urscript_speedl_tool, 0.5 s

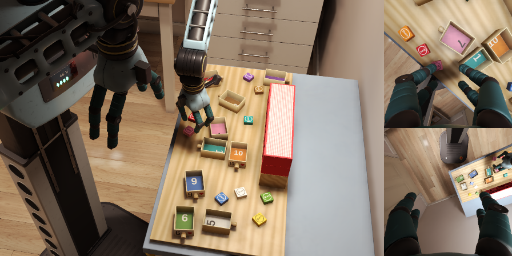R -111 561 542, 0 100 0, 53 0 85, 112, tips 19 -66 131, 19 66 131, -19 66 131, -19 -66 131. L 6 974 907, 5 100 4, 59 0 -81, 39, tips 19 27 131, 19 -29 132, -19 -29 132, -19 29 132. Base. Camera 1873, 0 74 67, 100 1 0

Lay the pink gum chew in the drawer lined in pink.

speedl(in_tool([0.000, 0.000, 0.000, 0.00, 0.00, 0.00]), a=5) # right
rq_move(0) # right
set_thumb([0.000, 0.000, 0.000]) # right
set_index([0.000, 0.000, 0.000]) # right
set_middle([0.000, 0.000, 0.000]) # right
set_ring([0.000, 0.000, 0.000]) # right
speedl(in_tool([-0.026, -0.036, 0.034, 0.00, -0.08, -0.30]), a=5) # left
rq_move(171) # left
set_thumb([0.000, 0.005, 0.001]) # left
set_index([0.000, -0.007, 0.001]) # left
set_middle([0.000, -0.007, 0.001]) # left
set_ring([0.000, 0.007, 0.001]) # left
set_base([0.000, 0.000, 0.000])
